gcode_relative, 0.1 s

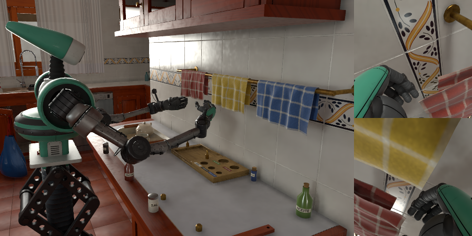R 672 -59 317, 1 94 33, 100 0 -1, 33, tips 15 23 124, 21 71 125, 4 71 125, -12 72 122, -28 74 109. L 670 165 310, -1 -93 36, -100 1 0, 33, tips 15 -23 124, 21 -70 126, 4 -71 125, -12 -72 122, -28 -74 109. Base. Camera -86 -1313 591, 43 87 -23, 90 -45 -1

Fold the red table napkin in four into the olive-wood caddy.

T1 G91 G1 X-0.3 Y1.8 Z6.5 A0.0 B0.0 C0.0 S30.2
T1 M100 (thumb) 0.2 4.7 0.2
T1 M100 (index) 0.0 -2.0 0.0
T2 G91 G1 X-0.1 Y-1.7 Z6.2 A0.0 B0.0 C0.0 S32.5
